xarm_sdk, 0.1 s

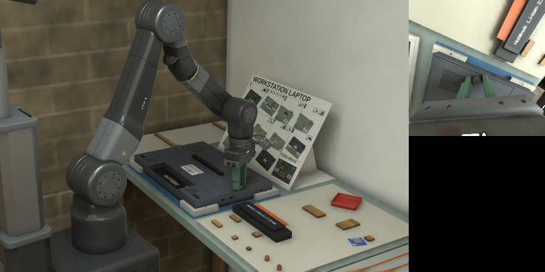R 514 -34 53, 0 0 -100, -93 -37 0, 27. Base. Camera -621 -1327 827, 58 74 -34, 79 -61 1
arm.set_servo_cartesian([514.1, -33.6, 52.6, -180.0, -0.1, -68.3])
arm.set_gripper_position(205)
base.move(0.0, 0.0, 0.0)

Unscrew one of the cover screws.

arm.set_servo_cartesian([514.4, -33.0, 51.9, -180.0, -0.1, -98.3])
base.move(0.1, 0.1, 0.0)
